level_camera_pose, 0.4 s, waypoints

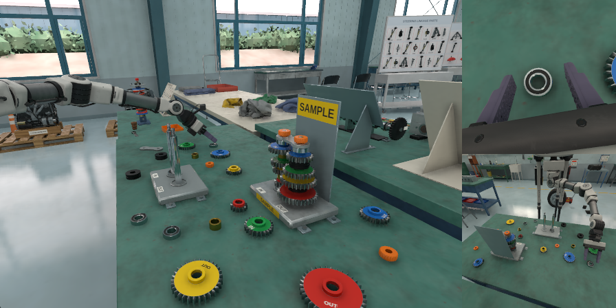R -101 343 1157, 66 70 27, 39 -1 -92, 62. Base. Camera 389, -1 35 94, 100 3 0
R475586539566570527539499408062 B500500500

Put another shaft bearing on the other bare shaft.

R476592541
